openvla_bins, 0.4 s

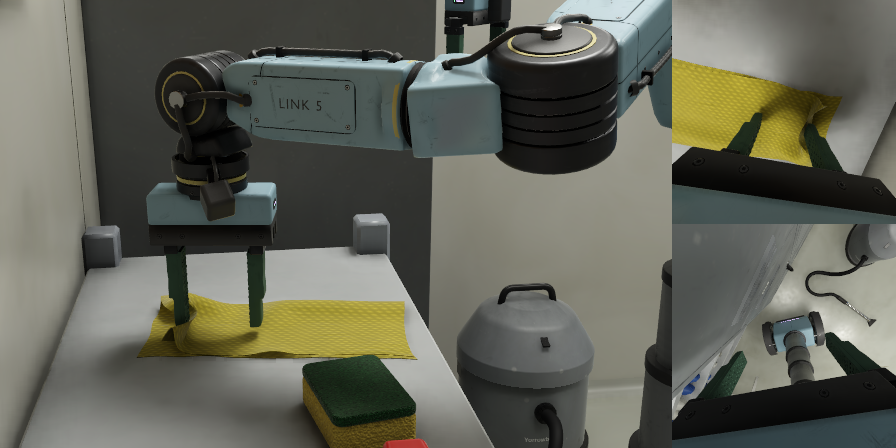R 206 -221 1324, 1 96 29, 61 -24 76, 110. L -111 83 855, 1 96 29, -100 0 4, 59. Camera 1314, -1 -96 -29

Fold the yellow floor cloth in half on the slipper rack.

128 128 128 128 128 128 255 130 137 131 128 128 128 138
